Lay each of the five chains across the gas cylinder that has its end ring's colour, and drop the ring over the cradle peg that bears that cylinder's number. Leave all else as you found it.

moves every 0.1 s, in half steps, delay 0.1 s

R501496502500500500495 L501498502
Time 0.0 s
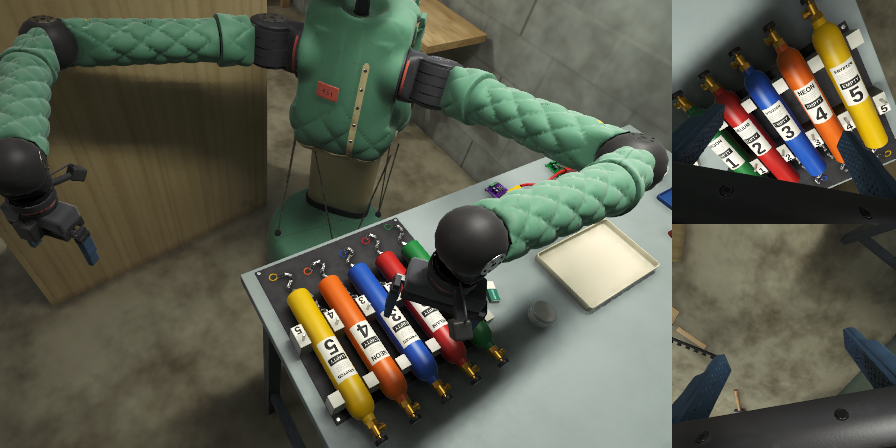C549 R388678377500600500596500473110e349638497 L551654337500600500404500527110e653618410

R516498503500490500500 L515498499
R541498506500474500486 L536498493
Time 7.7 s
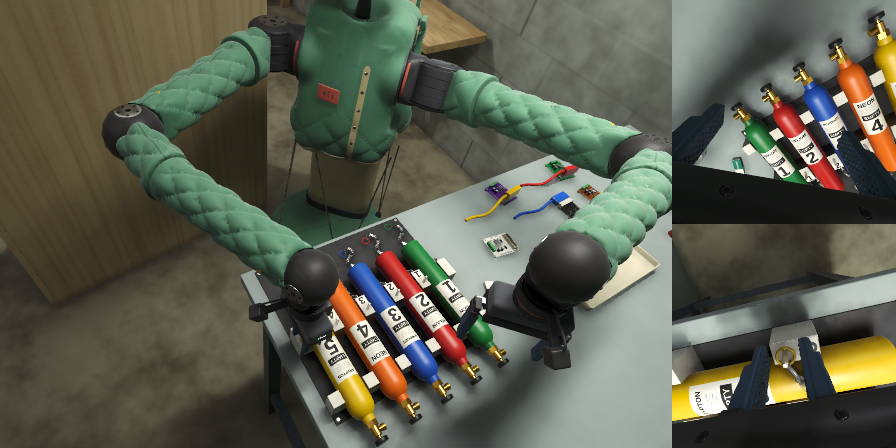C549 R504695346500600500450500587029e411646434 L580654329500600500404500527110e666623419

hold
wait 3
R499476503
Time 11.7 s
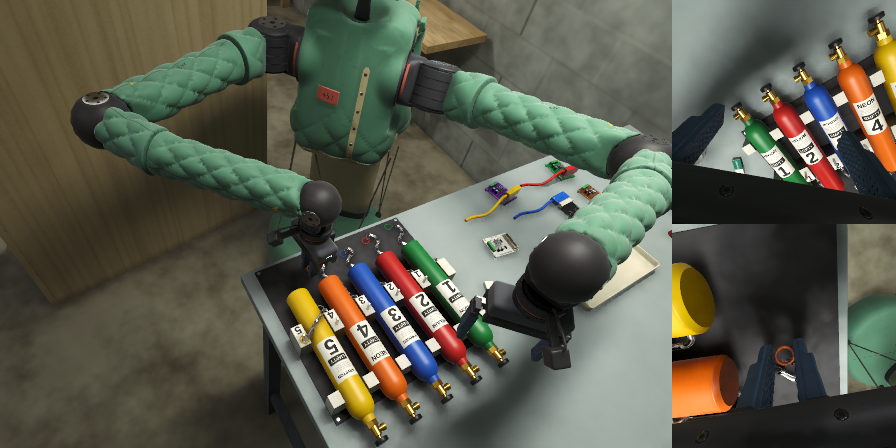C549 R507701392499600500444500583019e392649446 L580654329500600500404500527110e666624419

R554424478500504500500e559466465
R559430469e564464465
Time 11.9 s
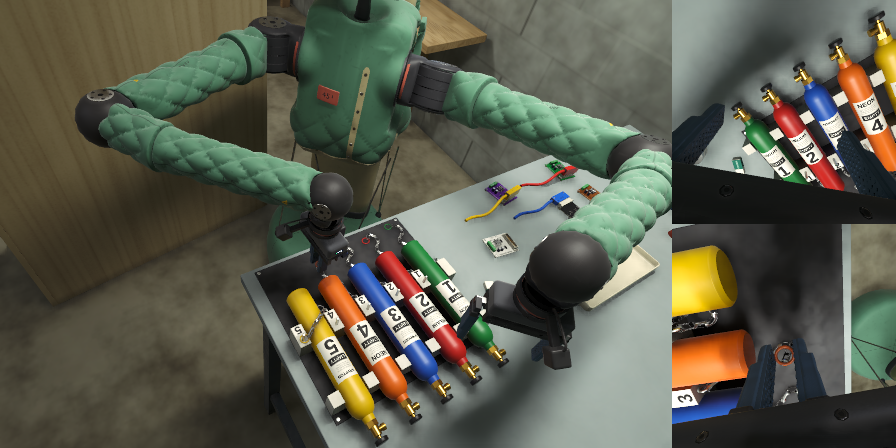C549 R512693390500600500445499583019e396646443 L580654329500600500404500527110e666624419

R561446452499504498500e573474462
R554464435499504498500
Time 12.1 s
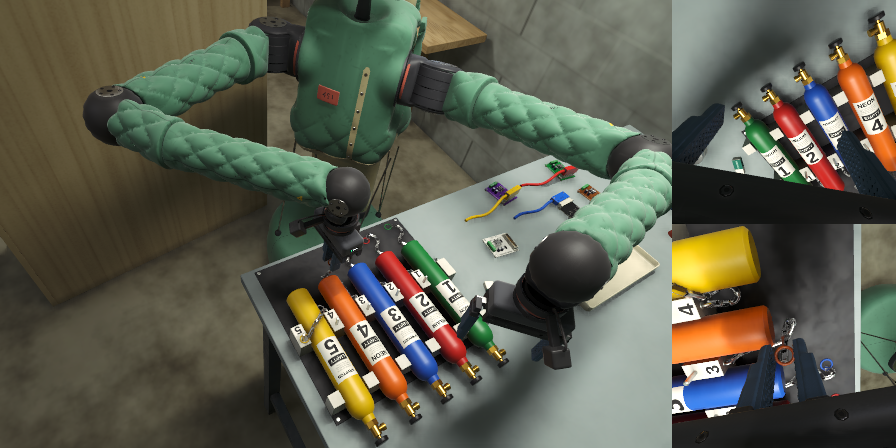C549 R518686386499600500446499584019e402641440 L580654329500600500404500527110e666624419

R534486419
R512504412498504501500
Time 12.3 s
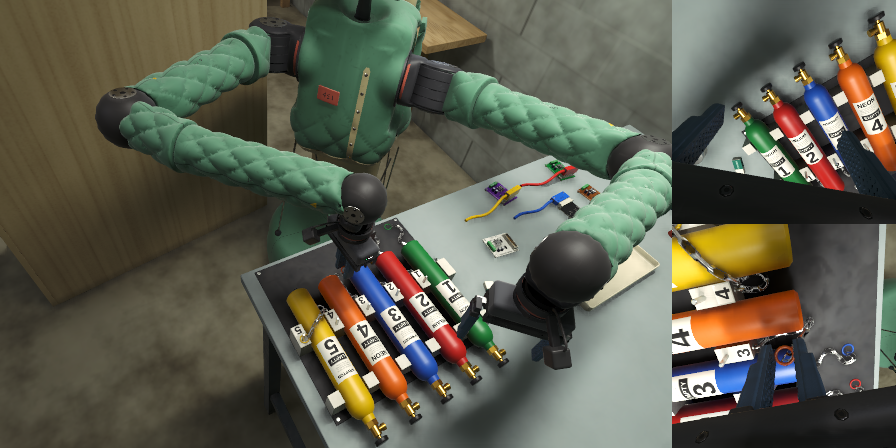C549 R524683378500600501447499585019e410638436 L580654329500600500404500527110e666624418

R490514410
R475516417497504499500e529518485
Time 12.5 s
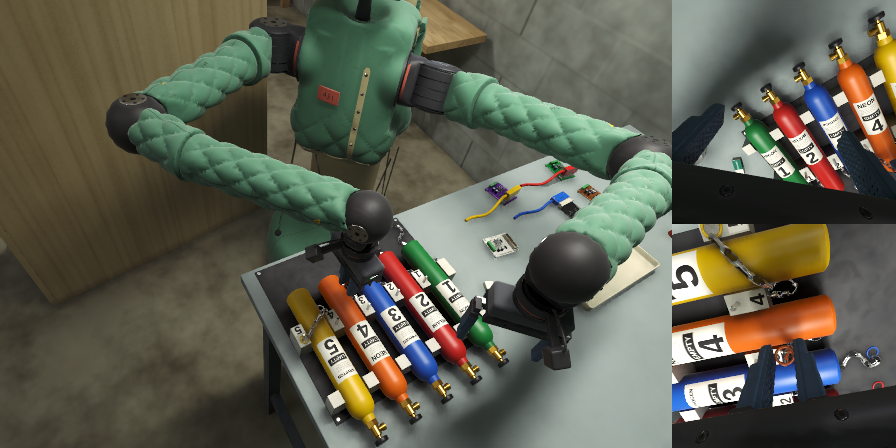C549 R525685368500600501449499586019e415639433 L580654329500600500404500527110e666624418

R470514438497504499500e516512492
R478508459
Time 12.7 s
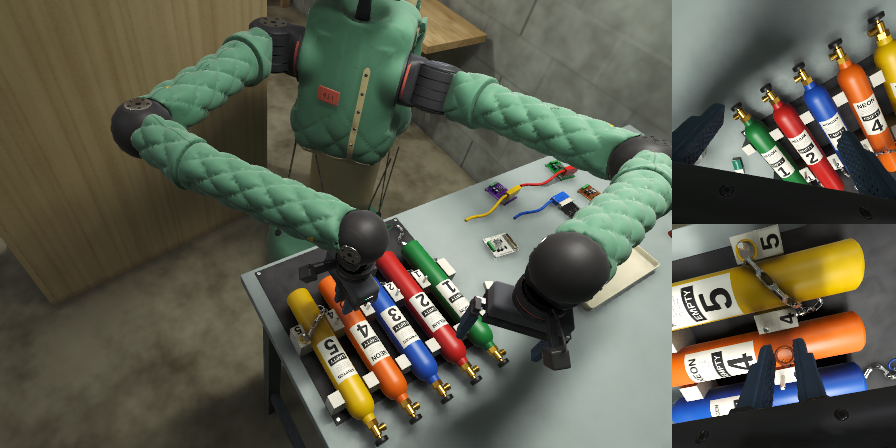C549 R522687360500600501450499587019e418641432 L580654329500600500404500527110e666624418

R489504481
hold
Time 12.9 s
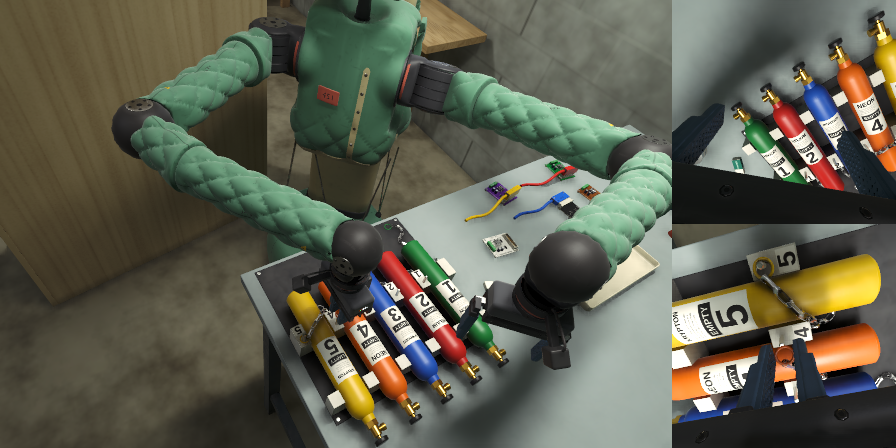C549 R520688356500600500450500587019e418641432 L580654329500600500404500527110e666624419

hold
R499496503
R498498501
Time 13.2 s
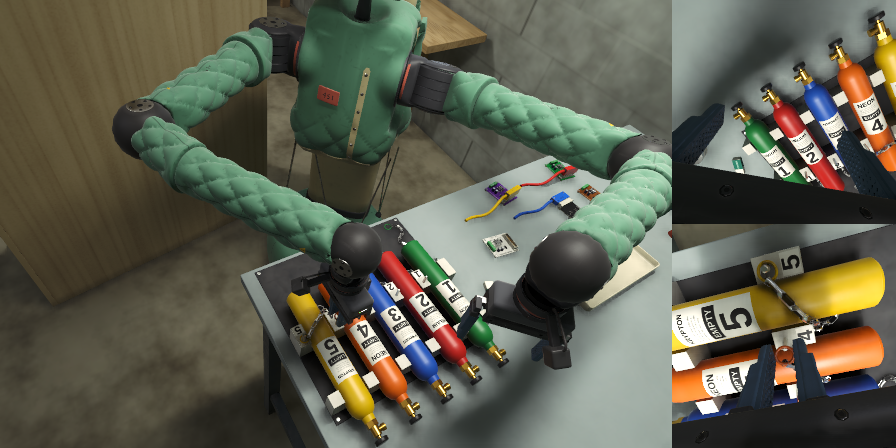C549 R520688356500600500450500587019e418641432 L580654329500600500404500527110e666624419

R499506503
R499514503
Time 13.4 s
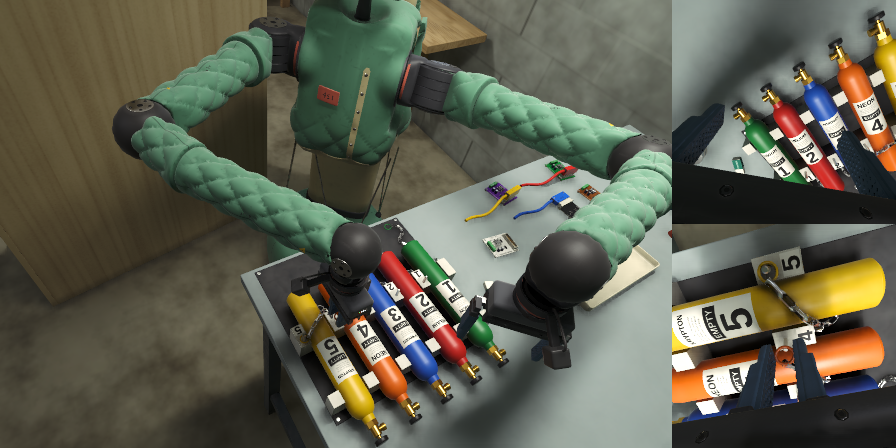C549 R520688355500600500450500587019e419641432 L580654329500600500404500527110e666624419

R499520503
R500522504
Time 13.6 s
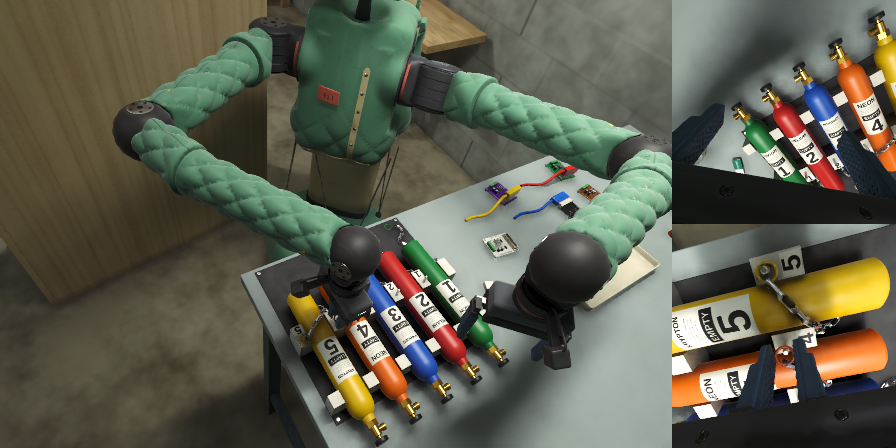C549 R520690355500600500450500587019e418642431 L580654329500600500404500527110e666624419

R500520504
R501518504500500500510
